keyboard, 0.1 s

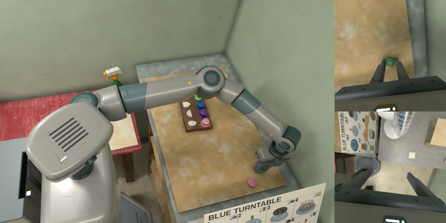R 219 549 -145, 0 100 0, 24 0 -97, 128. L 469 1001 444, 0 100 0, 98 0 17, 33. Base. Camera 1888, 5 81 59, 100 -6 0

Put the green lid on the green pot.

L> a12 r18 w16 x5
